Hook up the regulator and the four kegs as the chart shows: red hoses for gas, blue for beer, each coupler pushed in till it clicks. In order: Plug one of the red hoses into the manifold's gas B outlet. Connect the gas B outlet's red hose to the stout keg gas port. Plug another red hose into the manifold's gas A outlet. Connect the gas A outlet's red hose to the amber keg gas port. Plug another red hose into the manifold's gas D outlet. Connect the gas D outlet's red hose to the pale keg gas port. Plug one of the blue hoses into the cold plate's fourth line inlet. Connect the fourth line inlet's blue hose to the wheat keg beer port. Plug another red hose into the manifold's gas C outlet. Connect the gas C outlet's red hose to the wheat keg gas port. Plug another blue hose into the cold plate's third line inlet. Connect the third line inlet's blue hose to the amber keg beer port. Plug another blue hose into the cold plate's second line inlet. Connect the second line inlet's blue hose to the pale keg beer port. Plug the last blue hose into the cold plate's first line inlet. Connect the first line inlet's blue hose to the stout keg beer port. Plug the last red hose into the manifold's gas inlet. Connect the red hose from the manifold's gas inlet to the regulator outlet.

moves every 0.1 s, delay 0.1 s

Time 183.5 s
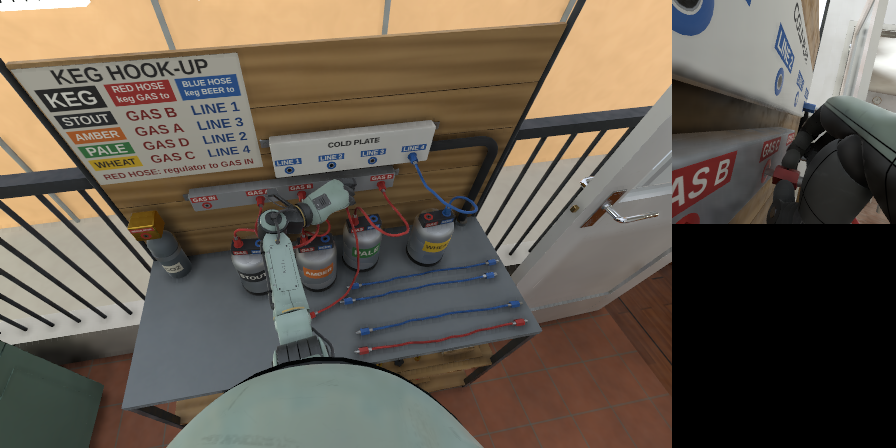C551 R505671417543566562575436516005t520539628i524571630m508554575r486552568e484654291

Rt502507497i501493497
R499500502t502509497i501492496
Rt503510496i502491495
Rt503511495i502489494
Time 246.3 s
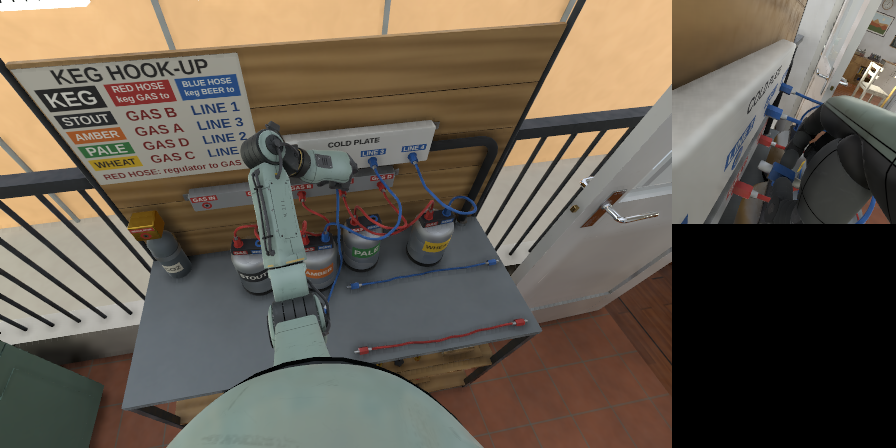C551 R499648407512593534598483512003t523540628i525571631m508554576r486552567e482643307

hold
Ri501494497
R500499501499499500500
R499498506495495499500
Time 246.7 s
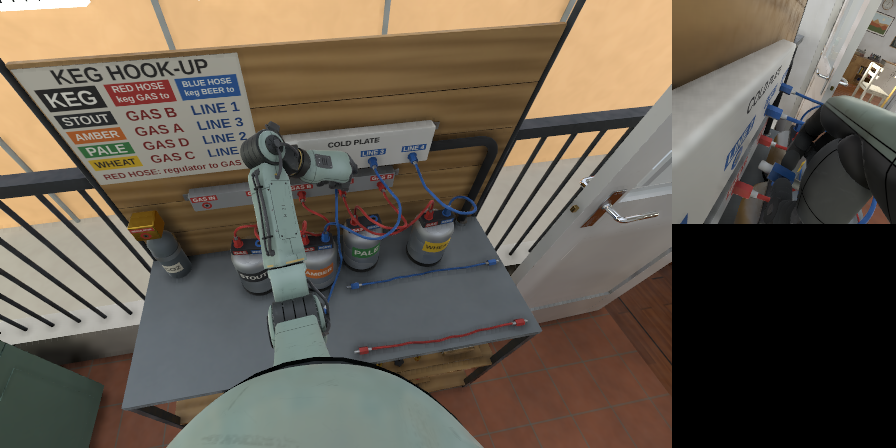C551 R499648407512593534598483512004t523539628i524571631m508554576r486552567e481643307

R498497510493493499500
R497497513494494499500
R497498513
R498499510499499500500t501506498
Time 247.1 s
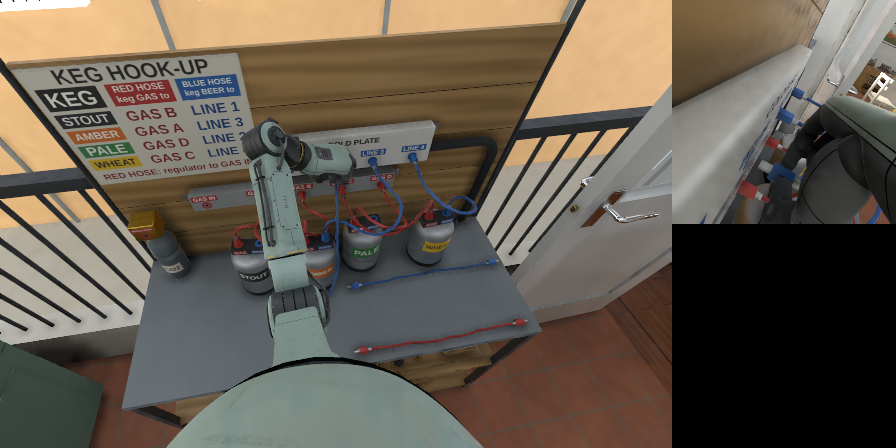C551 R498647410512596527596483521004t523539628i524571631m508554576r486552567e481640311

R499500505501499500500
R499499503506499501500
R499500503510500502500t501505498
R499501503514500503500t501506498
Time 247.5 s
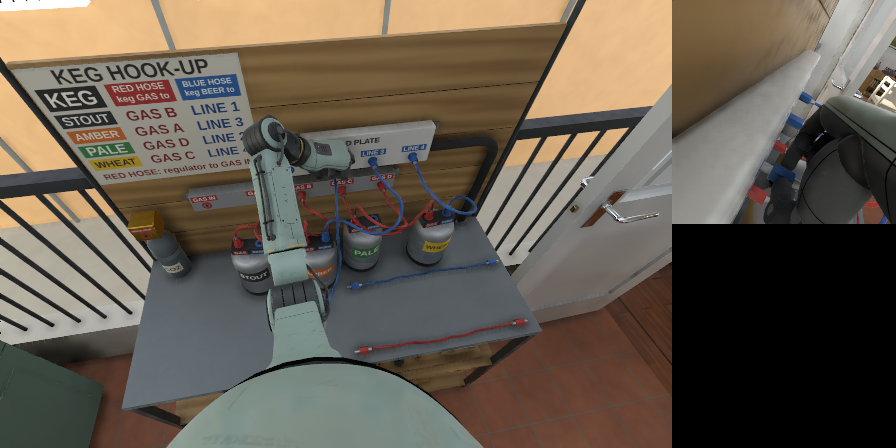C551 R497647413511595529596482522004t523539628i524571631m508554576r486552567e481639312

R499500502514499503500t501507497i501492496
R499500502508499502500t502509497i502491495
R499499502503500500500t502510496i502490494
Rt502511495i502489493
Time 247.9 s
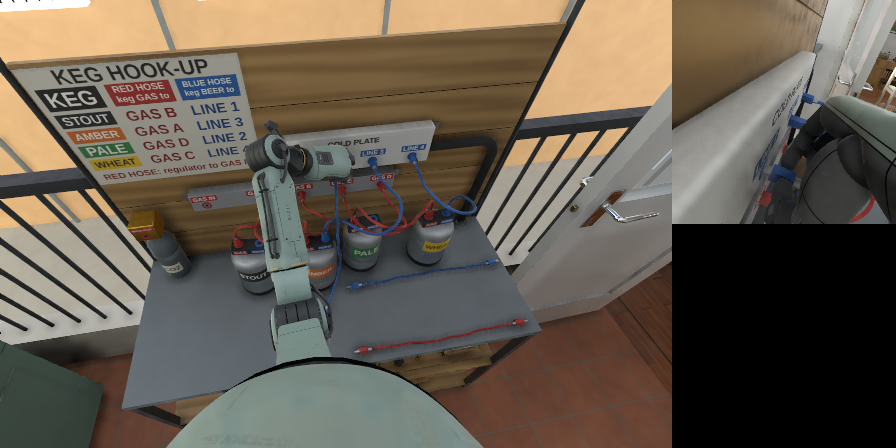C551 R497647415507589545596483520004t522539629i524571631m508554576r486552567e483644306

Rt503512494i503487493
R498498502499500500500t503516492i503484490r500500501
R498497504495501499500t504521489i504480487
R497496506492503499500
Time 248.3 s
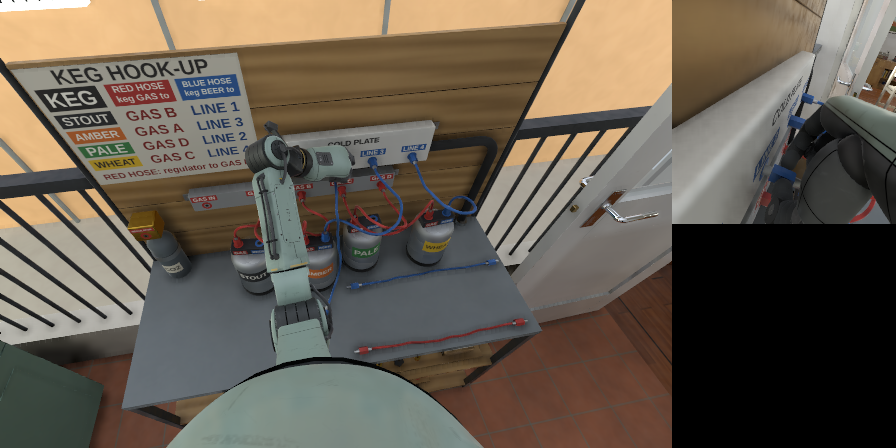C551 R497647415507589545596482519004t522539629i524571631m508554576r486552567e482644306

R496497507495503499500t504522489i505479487
R496497508499503499500t504521489
R496498509501503500500
R496498510501502500500
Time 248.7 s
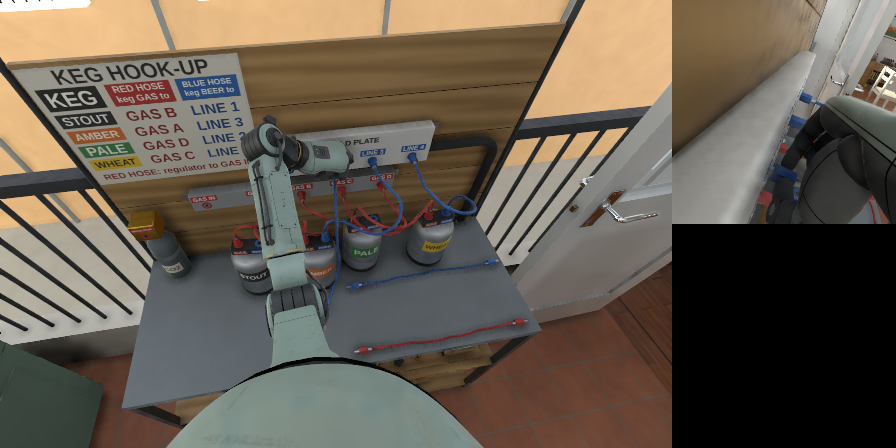C551 R496647416511592537597482516003t522540629i524571631m508554576r486552568e480639312

R496499509
hold
R498499503t504520489
R499499501500498500500
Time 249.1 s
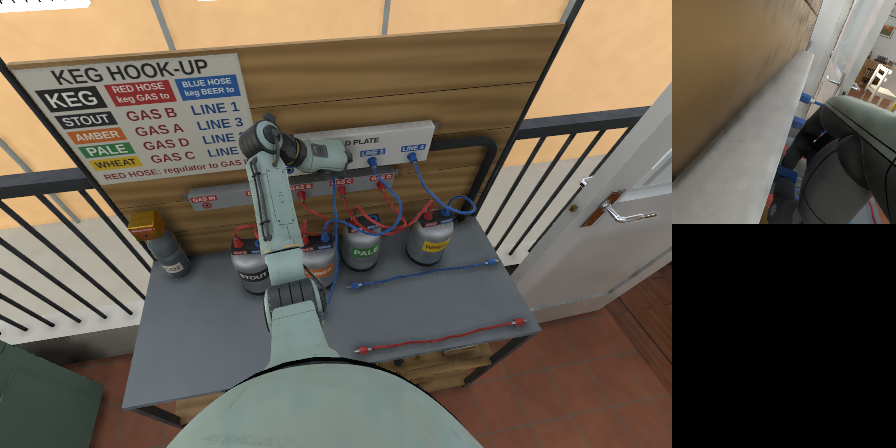C551 R496647418512592537597482514003t521541629i524571632m508554576r486552568e480638313

R500499498
R500498497500498500500
R500498497
hold
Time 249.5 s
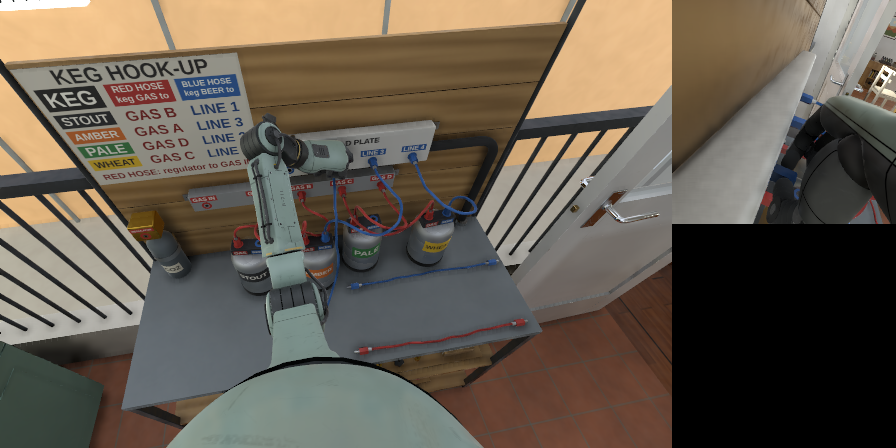C551 R496647416511592538597482516003t521541629i524571632m508554576r486552568e481639311

R501498497
hold
R500499498t502514493i503485492
R500499499t500503498i500496498
R500500500t500499500i500501500
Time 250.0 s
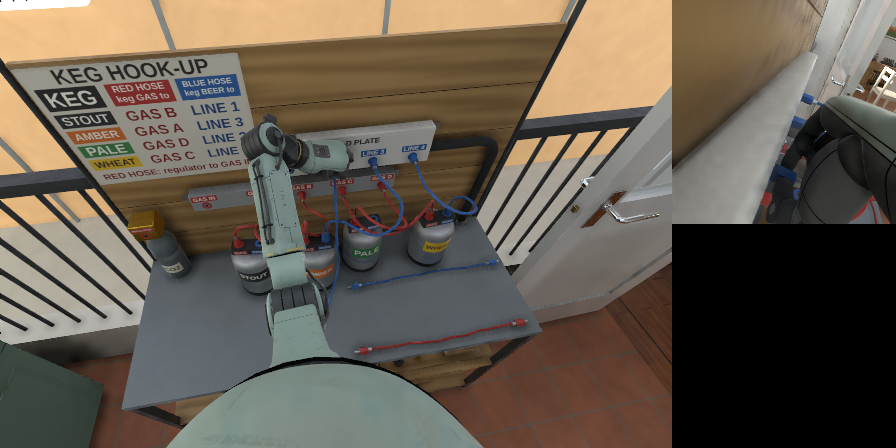C551 R496647416510592538597482517003t522540629i524571632m508554576r486552568e481639311

hold
R501501498t500499500i500501500
R503503494t500499500i500501500
R504505490t500496500i500504500
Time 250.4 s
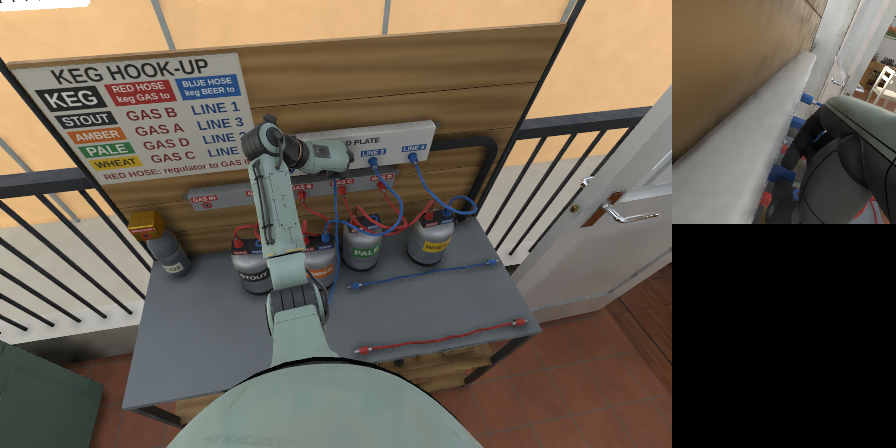C551 R497647416510592538597482517006t522539629i524573632m508554576r486552568e481639311

R504505488t500493500i499508499m500499505r500498504
R504505490i499507498m500498509r500499506
Rt500498500i499503499m500498509r500499506
Rt500501500i500499500m500499508r500499506
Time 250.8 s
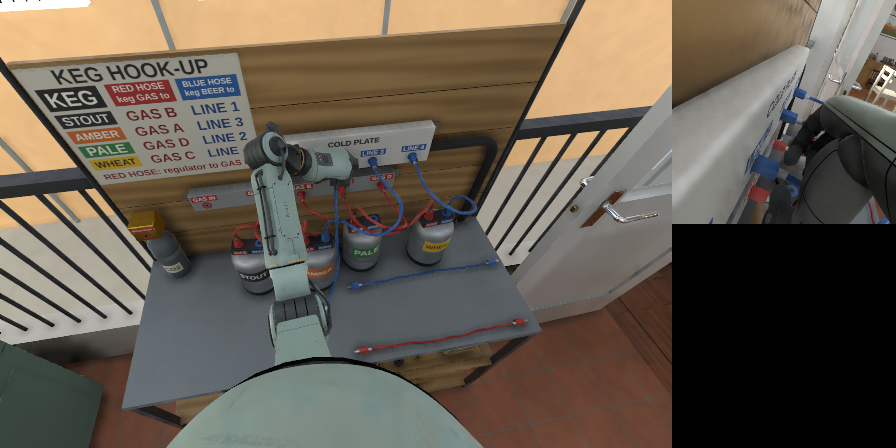C551 R498649412510592538597482517015t522532629i523580630m508553582r486550572e482643307

R499500500m500500505r500499505
Rt500502500r500498505
Rm500500502
Rt500500499i500499500
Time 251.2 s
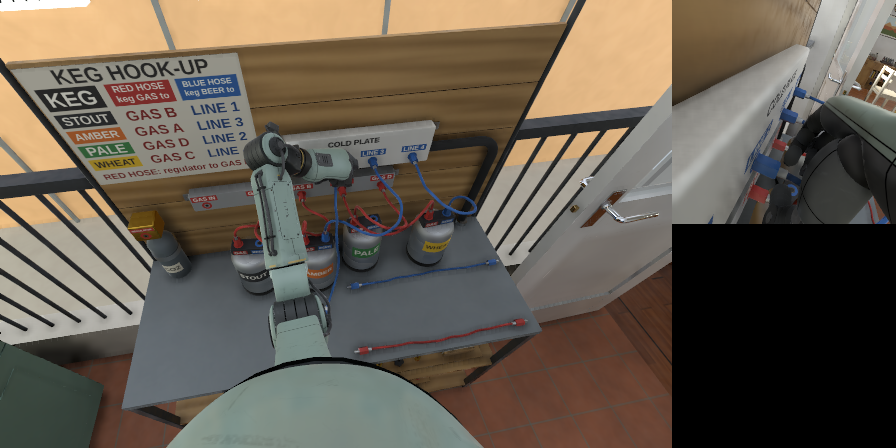C551 R498649412510592538597482517012t522534629i523579631m508552588r486548579e482643307

Rt500503500i501495500m500500501
Rt500504500
Ri501495500
R500500500500499500500i500495500
Rt500502500i500495500
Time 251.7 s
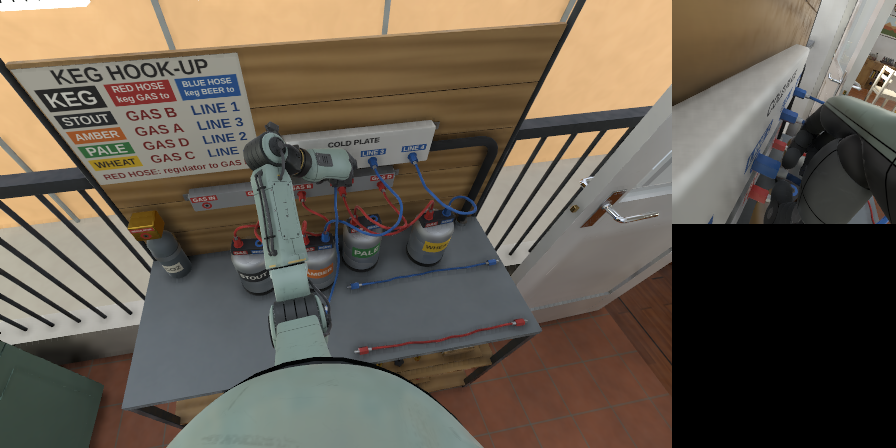C551 R498649412510592538597482517006t522538629i524574631m508552589r486548580e482643307

Ri500495500
Rt500502500i501494500
Rt500504500i501494500
Rt500504500i500499500
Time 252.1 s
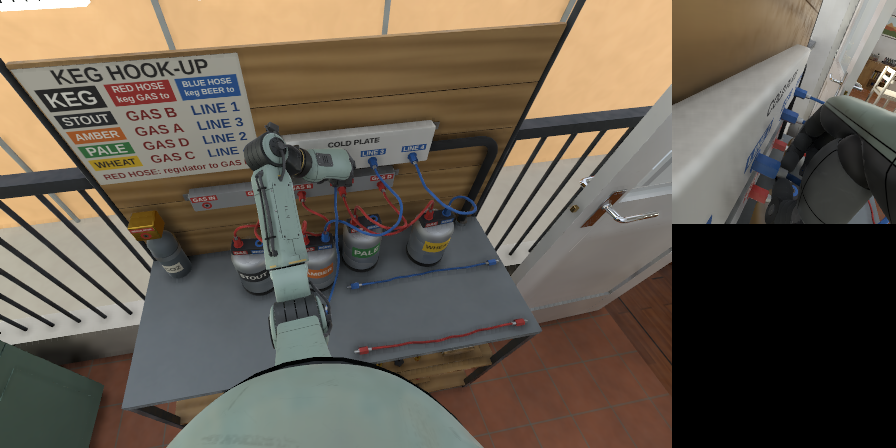C551 R498649412510592538597482518001t522540629i524568631m508552589r486548580e482643307

Rt500502499i500497498
Rt501510495i502489494m500500498r500501498
Rt502518490i504482489m500499496r500500496
Rt503521488i505479486
Rm500500496r500500496
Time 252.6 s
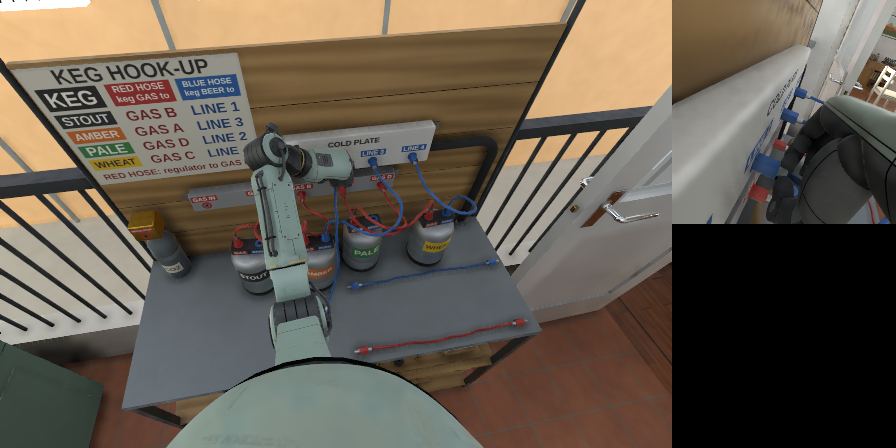C551 R498649412510592538597482518000t522542628i525565631m508552588r486549578e482643307

Rm500500496r500500497
Rm500500496r500500497
Rm500500496r500501497
Rm500500496r500501497
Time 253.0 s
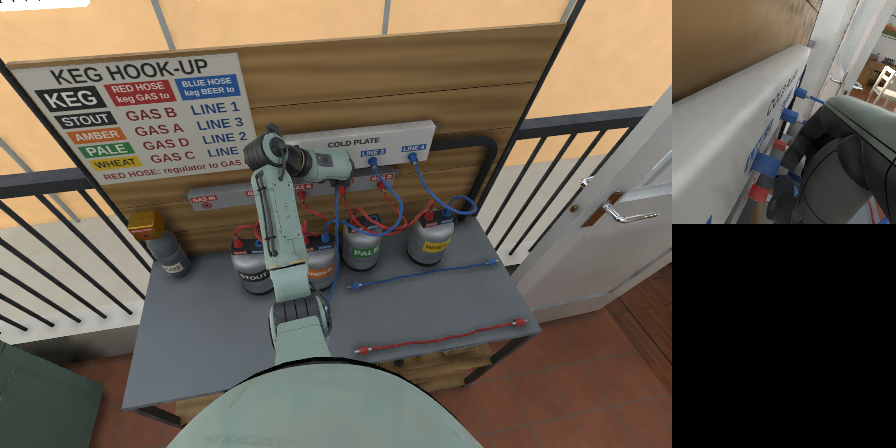C551 R498649412510592538597482517000t523543628i525565630m508552583r486548573e482643307

hold
Rm500501497r500501497
R499499502
R499498504
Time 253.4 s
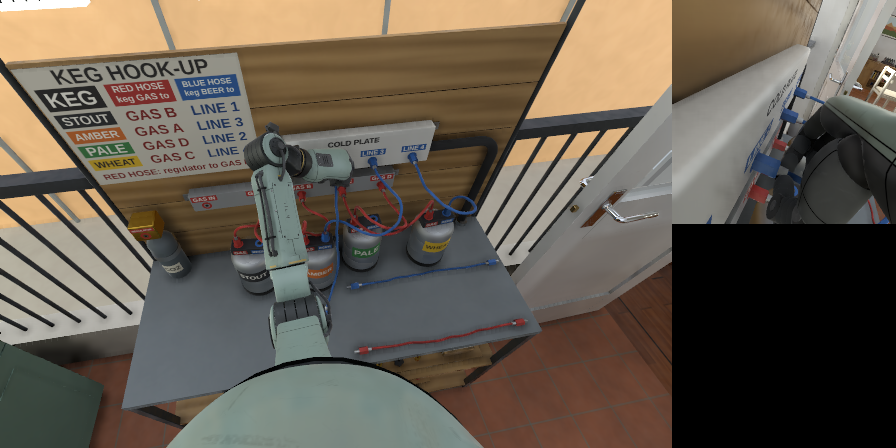C551 R498649412510592538597482517000t523543628i525565630m508552578r486549570e482643307

R498498507500500500500m500501498r500502498
R498499509
R497499509
hold
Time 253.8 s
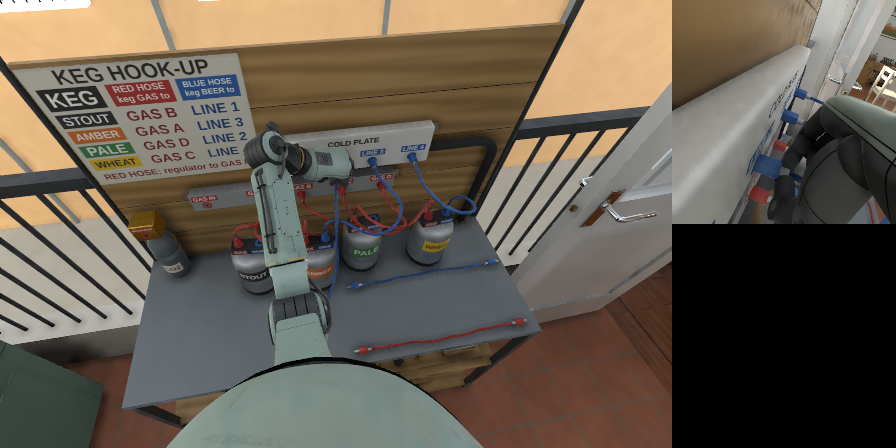C551 R498649413510592538597482517000t522544627i525565630m508553576r486552567e482642309

R498499507
R498499504
R499499501
R499499499
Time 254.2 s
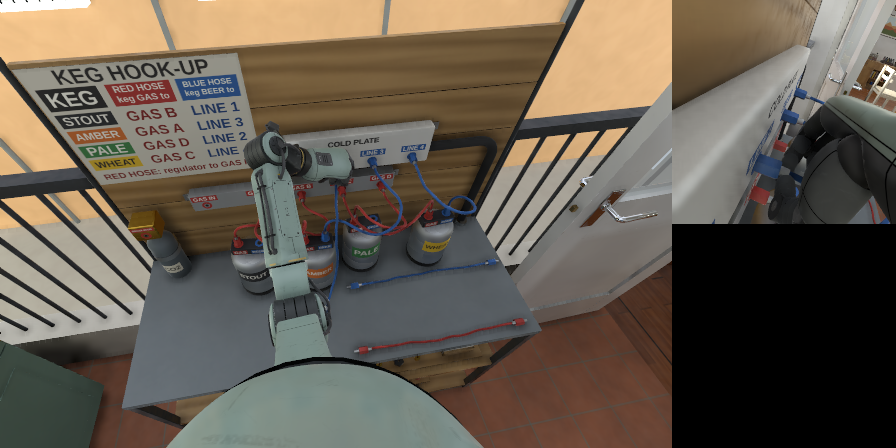C551 R498649413510592538597482517000t521544627i525565630m508554576r486552567e482643308

R499499498
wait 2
R500499499t503518490i504482488r500500501
Rt502510495i502491493m500500504r500498504
Rt501497502i499506499m500501508r500496508
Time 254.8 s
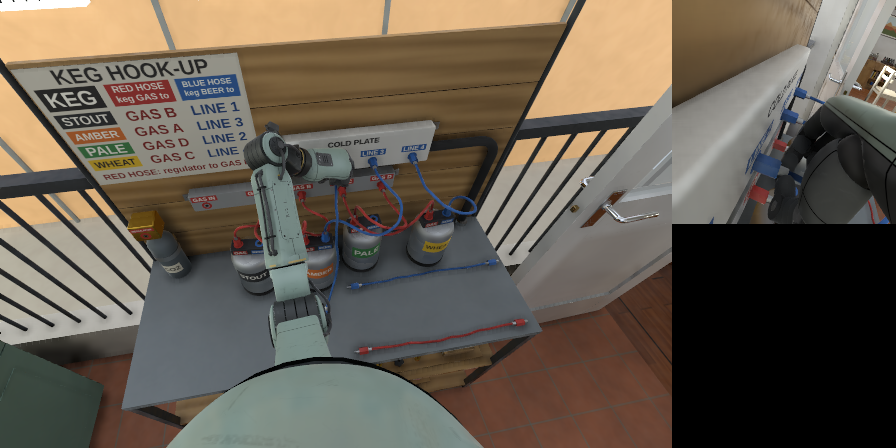C551 R498649412510592538597482517000t522544627i525565630m508554576r486552567e482643307

Rt500490502i498514500m500501510r500499507
R501499499t500488502i498514500m500499506r500498508
Rt500490501m500500503r500500506
Rt500497500m500499504
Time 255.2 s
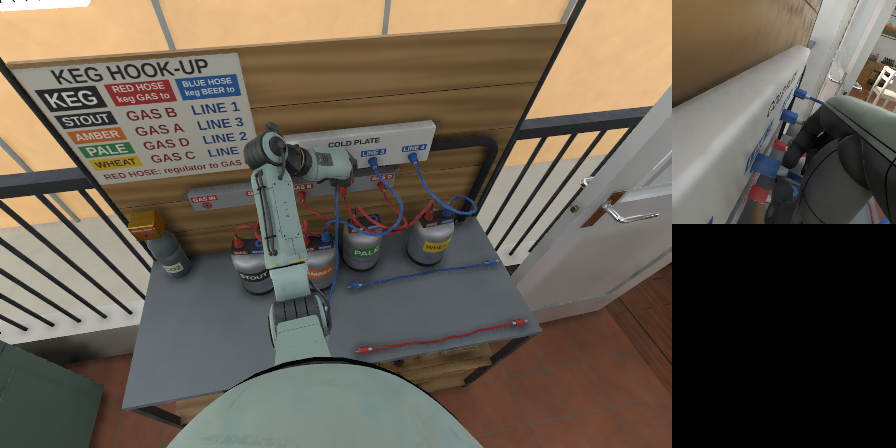C551 R498649412510592538597482517010t522536629i523577630m508554585r486549576e482643307

Ri500500501
Ri500499500
Ri500499500
hold
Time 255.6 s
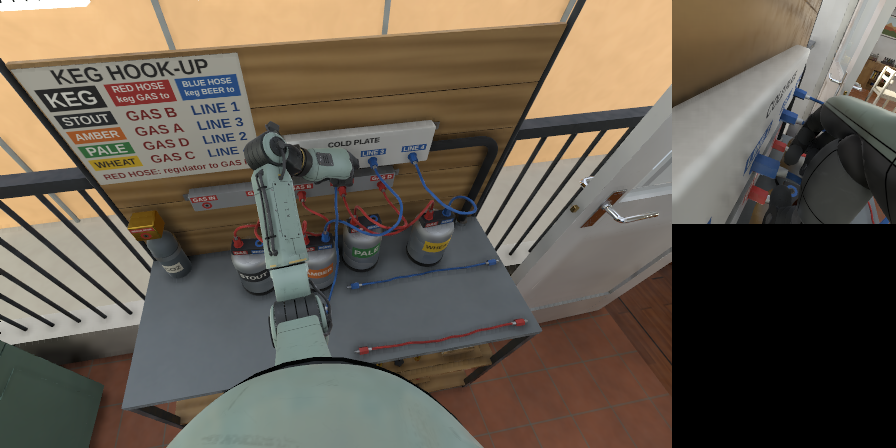C551 R498649412510592538597482517014t522533629i523580630m508553589r486549580e482643307

R499500500
R499497499
R498487497
R498478493501500500500
R498473490506500501500
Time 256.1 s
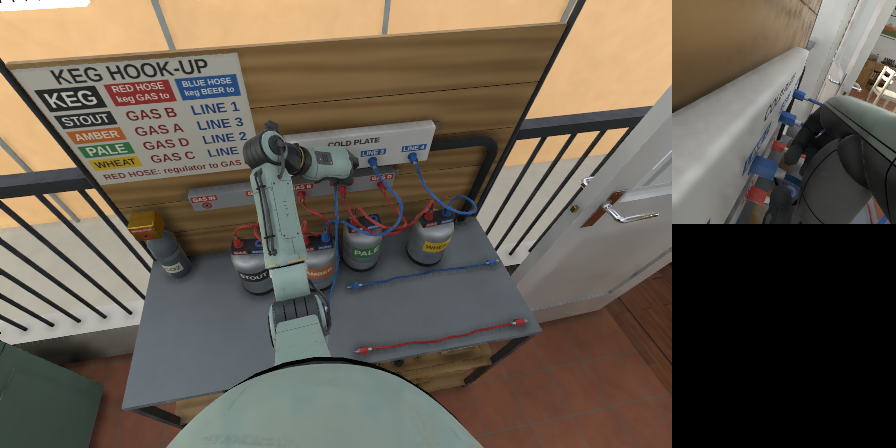C551 R498646411510592538597482517014t522533629i523580630m508553589r486549580e482643307

R499474488511500502500
R500482484515499503500
R500490479517497503500
R499495471516494503500
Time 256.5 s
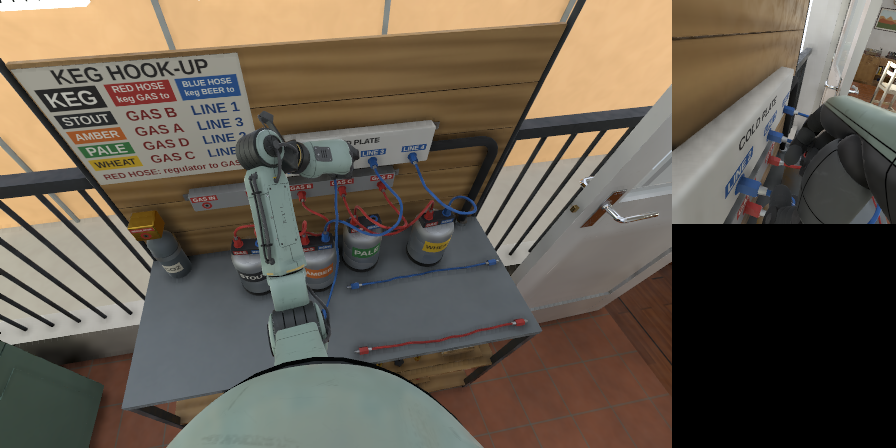C551 R497636406507585552597482516014t522533629i523580630m508553589r486549580e482647302

R498497463515491503500
R498499460515490503500
R498500461515490502500
R498500462514491502500
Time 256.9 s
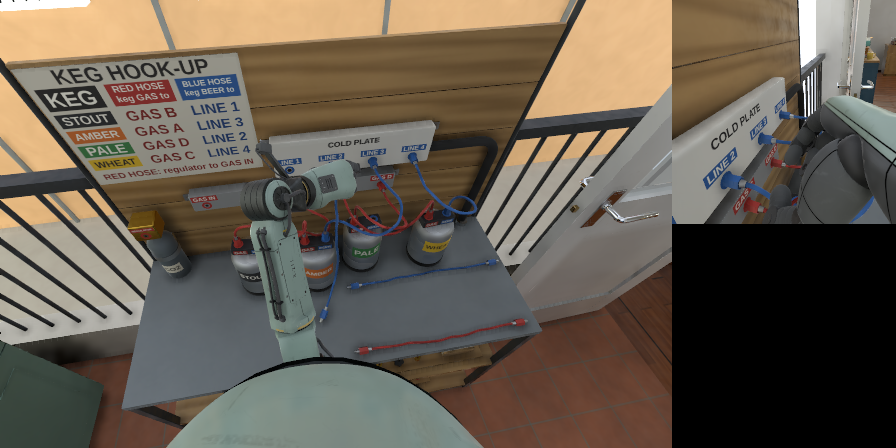C551 R496633392496571570596483523014t522533629i523580630m508553589r486549580e488659281

R498500463514490503500
R499502464512489503500
R501504465509487502500
R502506470504485502500
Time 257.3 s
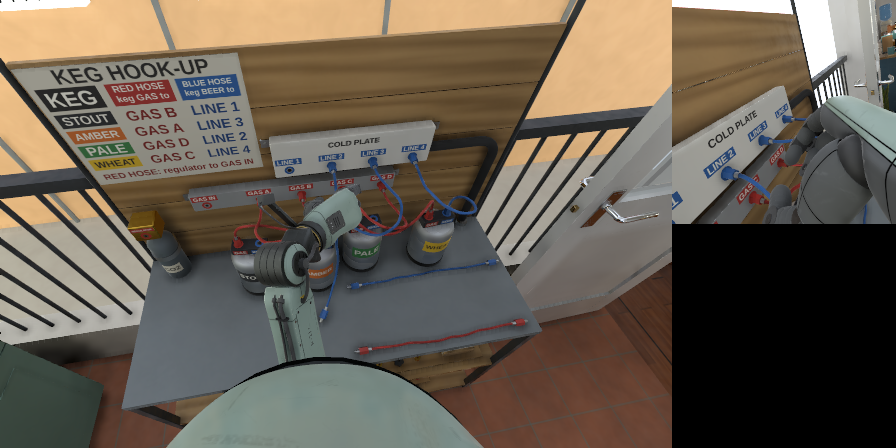C551 R495632376482555581592480534014t522533629i523580630m508553589r486549580e496666253

R503508476499484501500
R504509482496485500500
R504510487493485499500
R504511490492485499500
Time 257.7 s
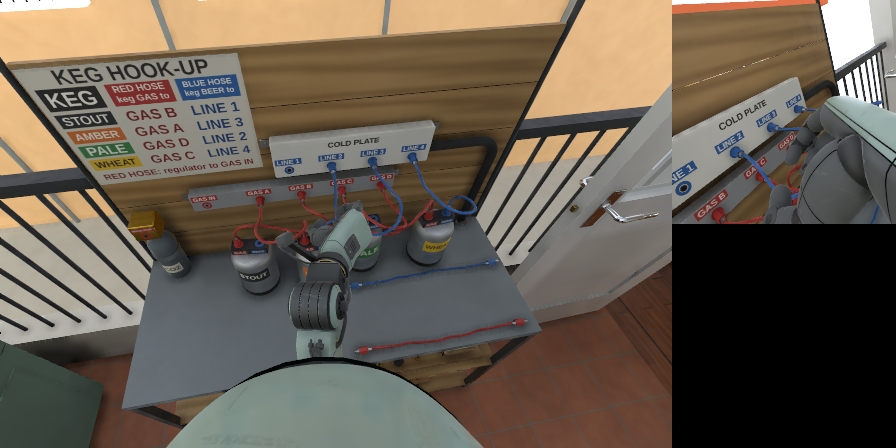C551 R495636364462554575582482554014t522533629i523580630m508553589r486549580e499666235

R504511490491485499500
R504511490490484498500
R504511491490484498500
R504511491490484498500
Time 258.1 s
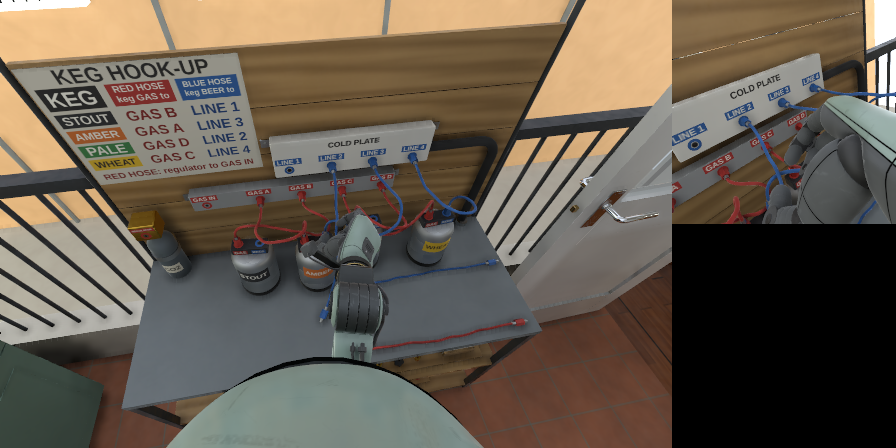C551 R496641359448564556566489574014t522533629i523580630m508553589r486549580e497666237

R504511491490484498500
R504512490490484498500
R504514490491484498500
R505516489493483497500
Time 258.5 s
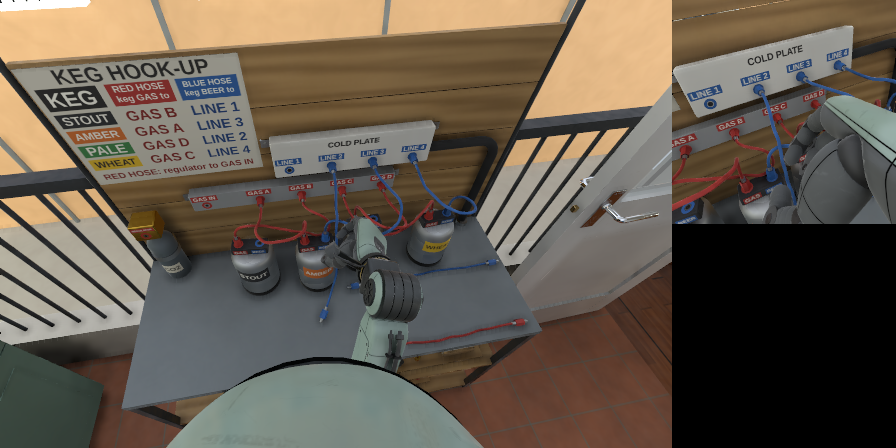C551 R498646353439572533546499589014t522533629i523580630m508553589r486549580e499667246

R505519488495482497500
R505522487496482496500
R506525487499483496500
R507527486501483496500
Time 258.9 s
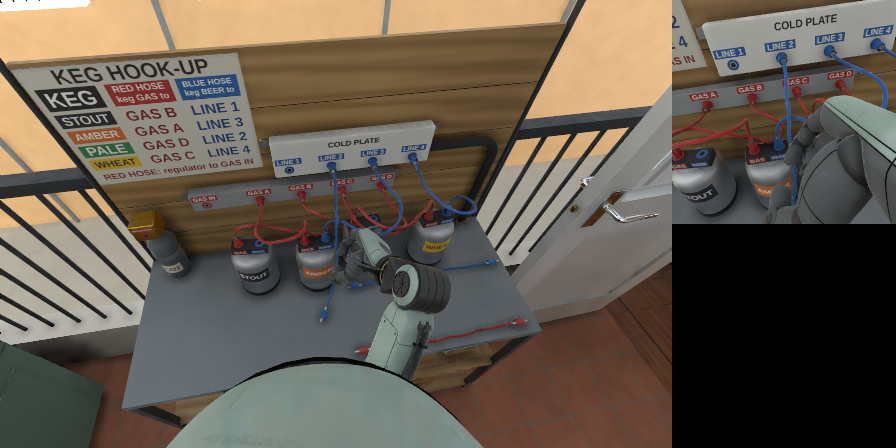C551 R500655347437577510520504598014t522533629i523580630m508553589r486549580e502666251

R508531485502482496500
R508536487501482497500
R508542490499483498500
R508547495498483498500
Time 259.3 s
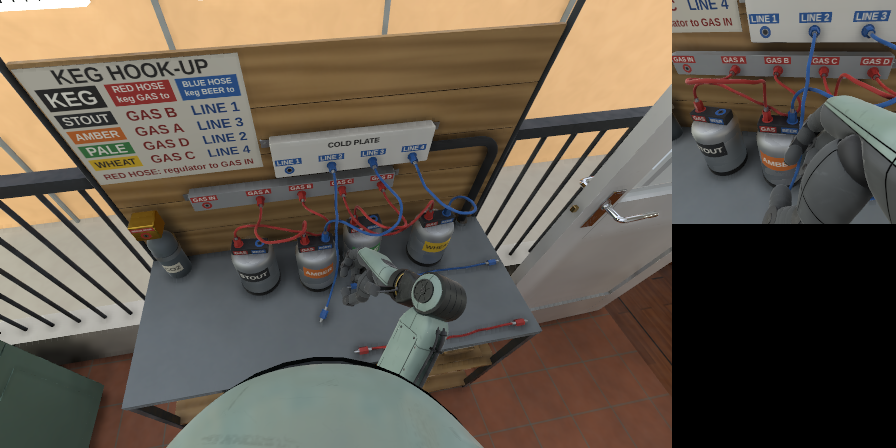C551 R503669340441580495493502600014t522533629i523580630m508553589r486549580e502666249

R508549500498484498500
R507549504501486496500
R506546507504488494500
R505538508505490494500
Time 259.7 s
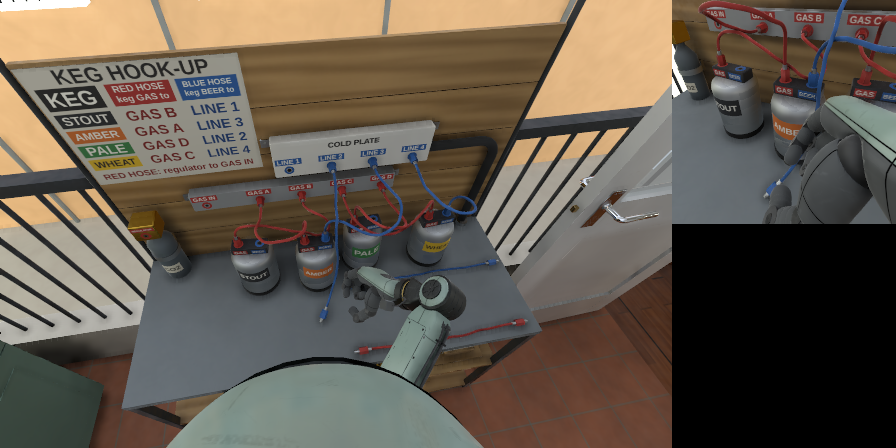C551 R507691339446582480469503595014t522533629i523580630m508553589r486549580e504666253

R503527507504492495500
R501516504503496497500
R501506502502499498500
hold
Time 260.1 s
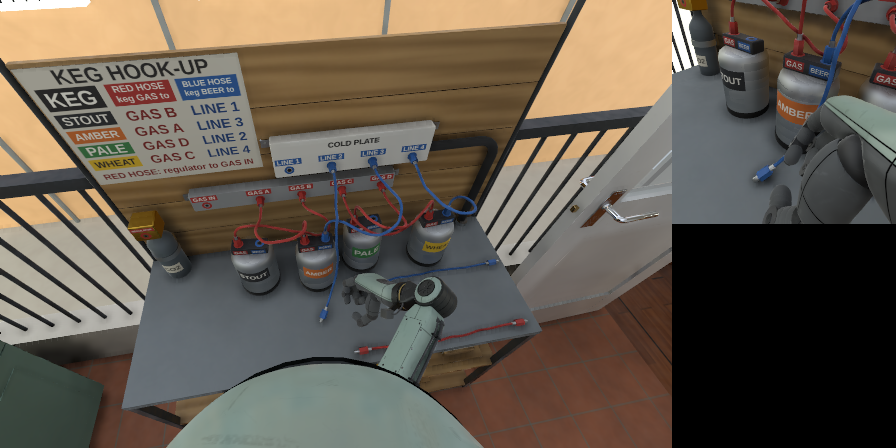C551 R508704341454586478458500591014t522533629i523580630m508553589r486549580e506666256

hold
R500500500500500500500
hold
hold
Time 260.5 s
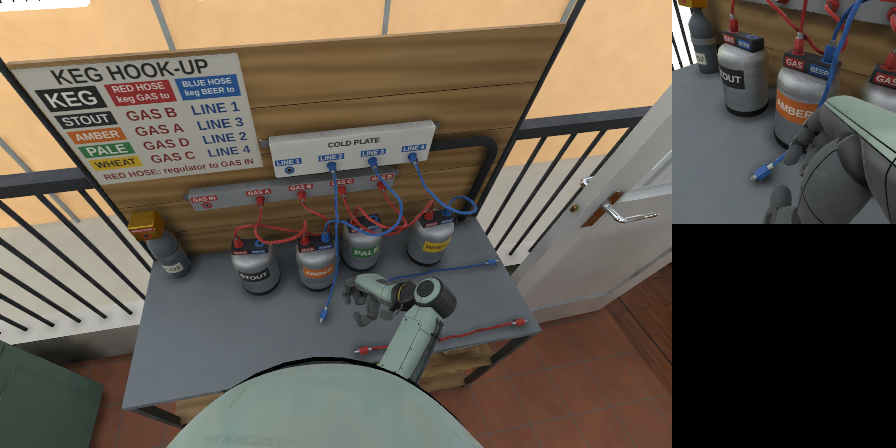C551 R509705342455587479458500591014t522533629i523580630m508553589r486549580e506666256

R500499500
Re500504500
Re501509501
R500499500e501514502
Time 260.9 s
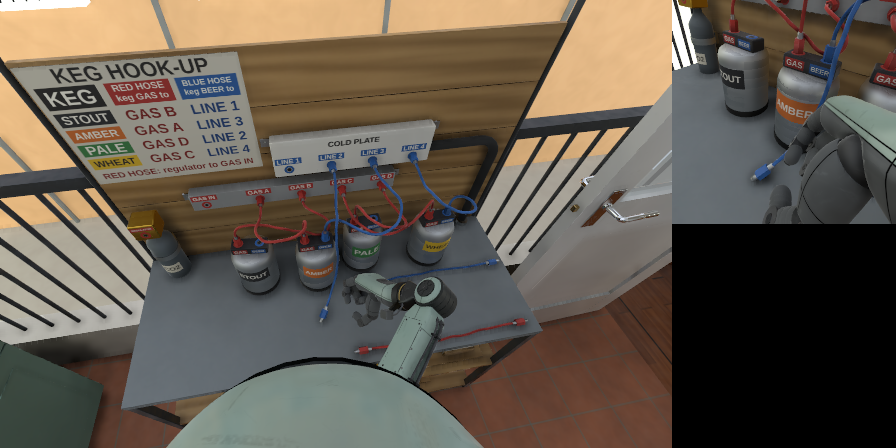C551 R509704342455587479458500591014t522533629i523580630m508553589r486549580e506665256

Re501516502
Re502516503
R500500500e502516503
Re502514503
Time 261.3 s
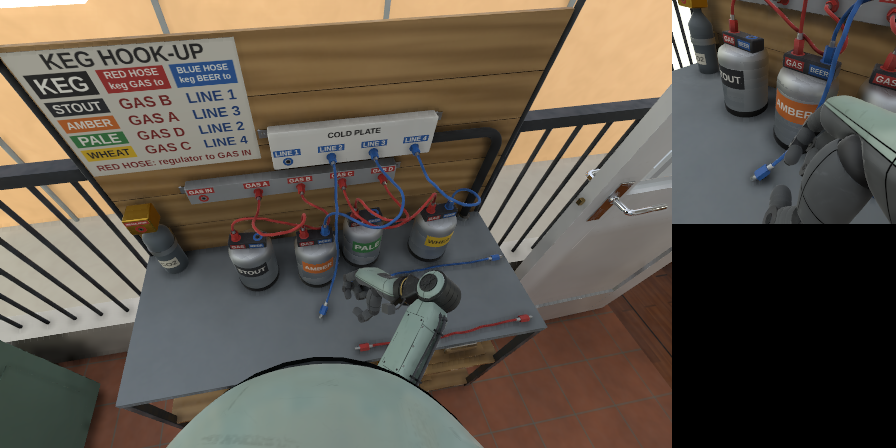C551 R509696342455587479458500591014t522533629i523580630m508553589r486549580e506665256

R500501500e502511502
Re501506502
hold
hold
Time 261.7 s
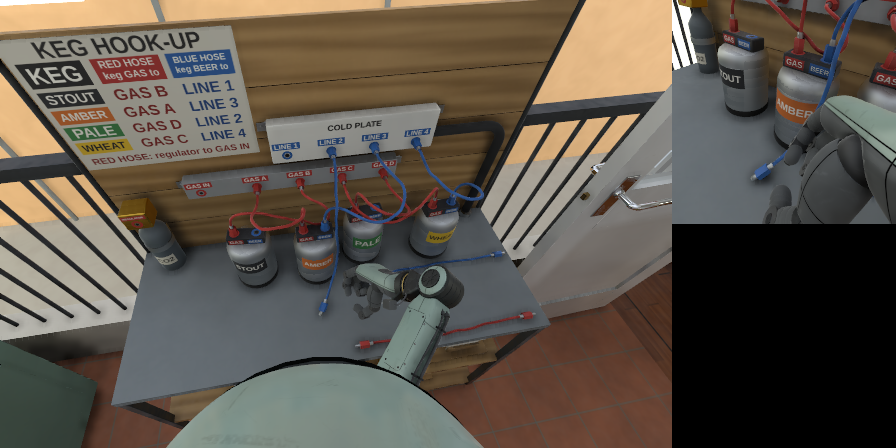C551 R509692342455587479458500591014t522533629i523580630m508553589r486549580e507665257

hold
R494504503503495497500
R489508507505490494500
R487510509506488493500
R486511509508487493500
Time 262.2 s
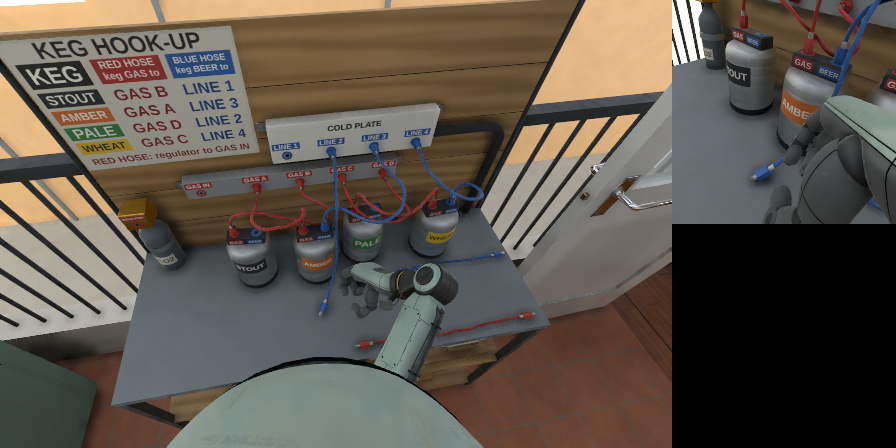C551 R506694343460589479451499587014t522533629i523580630m508553589r486549580e507665258

R486511509508486492500
R486510509508486492500
R486511509508487492500
R485512509508487492500
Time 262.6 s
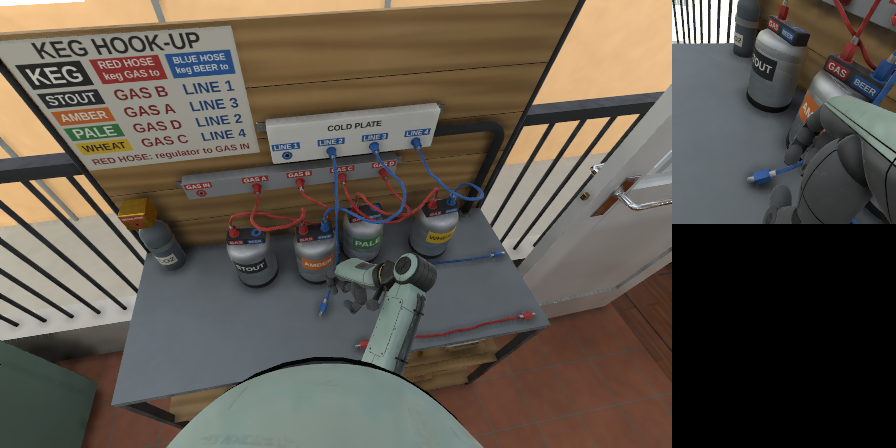C551 R501699347476595483433496574014t522533629i523580630m508553589r486549580e506665261

R485511508508486492500
R486511508508486493500
R486513508508487493500
R486515507508488493500
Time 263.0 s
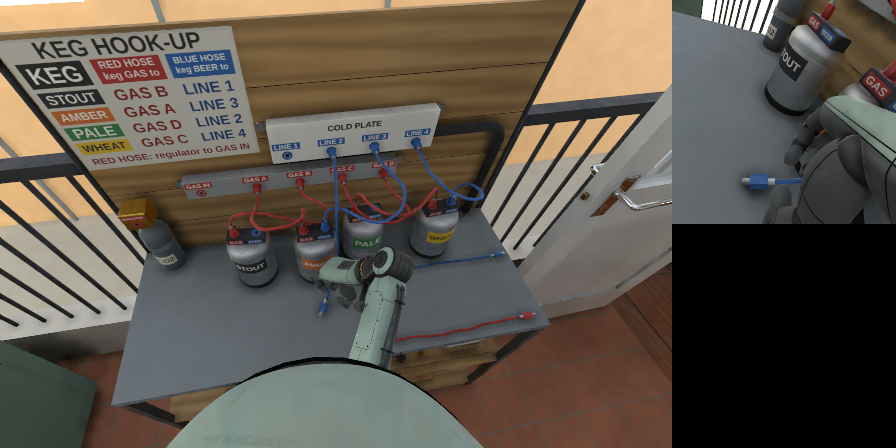C551 R495705351490599491418497558014t522533629i523580630m508553589r486549580e504665262

R489520503506490494500
R492526499504494497500
R495526498502498499500
R498522498
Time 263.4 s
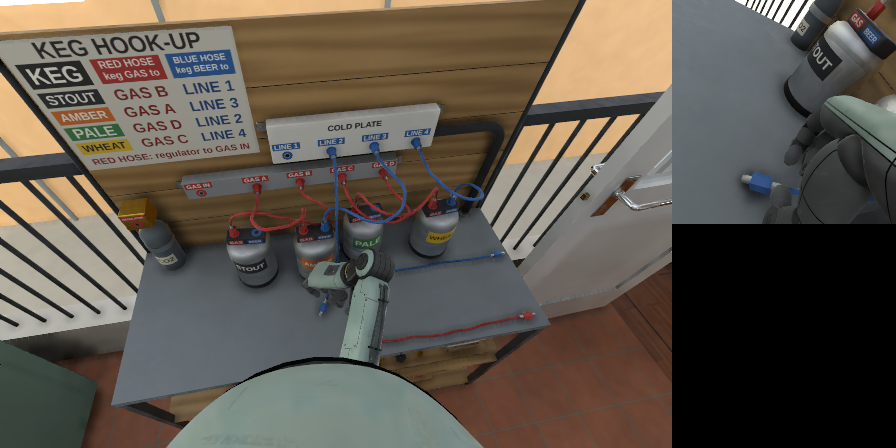C551 R491714353500600499410500545014t522533629i523580630m508553589r486549580e502665262

R500518499
R500514499
R500508499
hold
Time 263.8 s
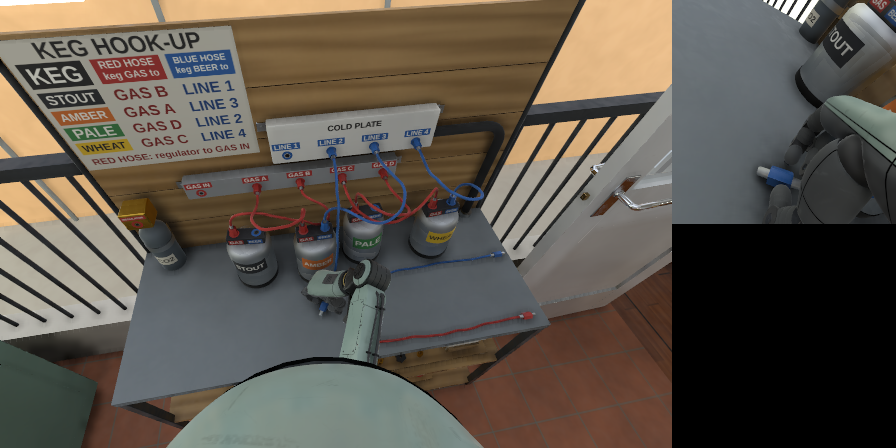C551 R490723353500600499410500544014t522533629i523580630m508553589r486549580e502665260

hold
hold
hold
R501502502t500503500i500497500
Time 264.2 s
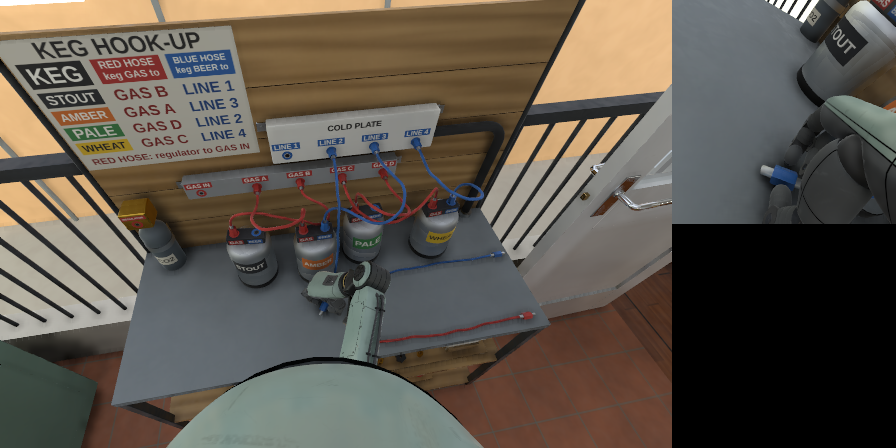C551 R490723353500600500410500545014t522533629i523580630m508553589r486549580e502665260

R501503503t501505500i501495500
hold
Ri500495500
R500500500i500495500
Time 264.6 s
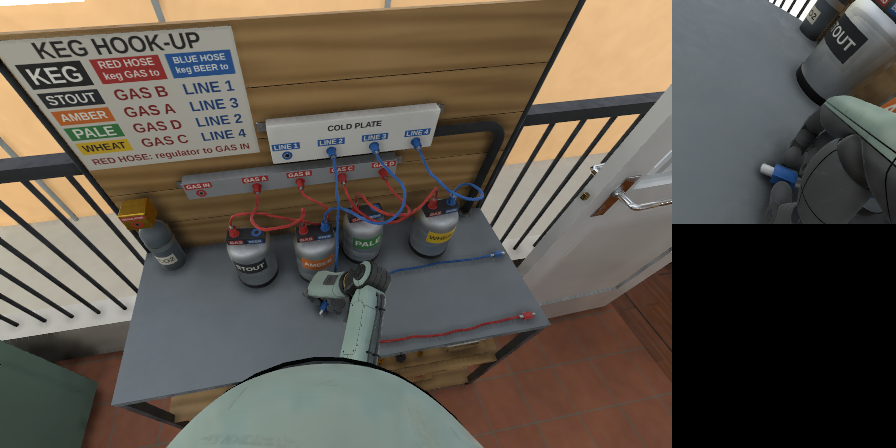C551 R490724353500600500410500545008t522537629i524576630m508553589r486549580e502665261

Rt500501499
Rt500500499
R500498500t500506497i501493497m500500497r500500497
R500486499501499500500t501511495i502489494m500500496
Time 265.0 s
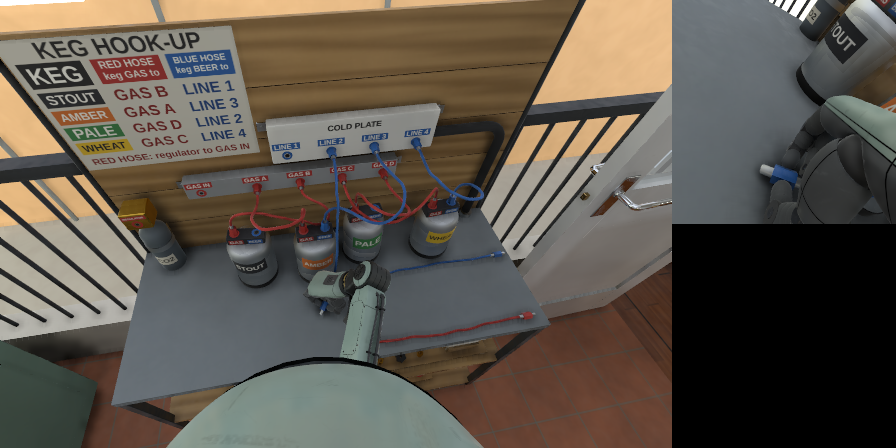C551 R490724354500600500410500545006t522537629i524572631m508553589r486549580e502665261

R502472497503499500500t501513495i502488494r500500496
R510465498508498501500m500500496r500500497
R517464499512497501500t501513494m500500496r500500497
R522467499515496501500m500500496r500500497
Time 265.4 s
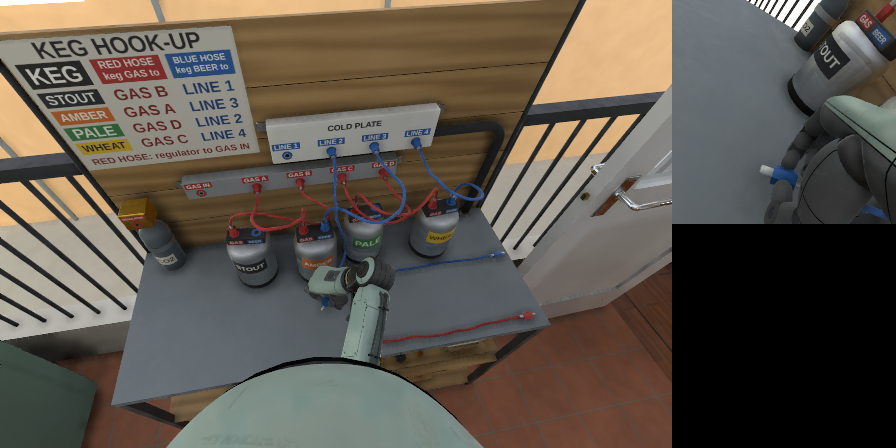C551 R492713353499600506410497543004t522538629i524570629m508553585r486549576e502666258

R524471499517495501500m500500496r500501497
R524472499518494500500
R524472500518494500500m500500497r500501497
R524473501518495501500m500500497r500501497
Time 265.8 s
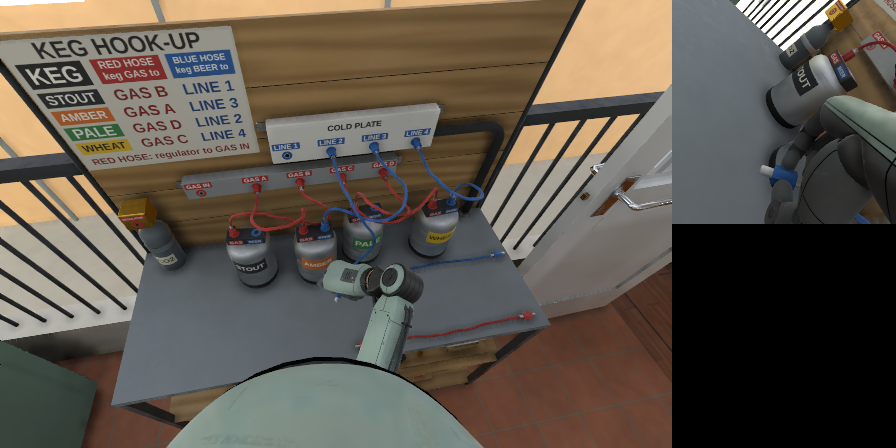C551 R502699354497595531407486534004t522538629i524570629m508553580r486550572e502666253

R524473502518494500500
R524474504517493499500m500501498r500501497
R523474505517493499500
R522475506517492499500
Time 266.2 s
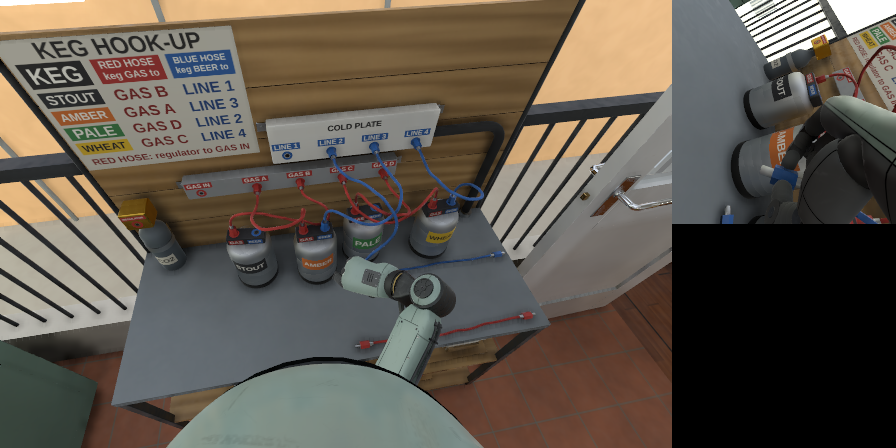C551 R512686356492583556405478520004t522538629i524570629m508553577r486551569e504666252

R522475507516491498500
R521476509515491497500
R520477510515491496500
R520477511515490496500
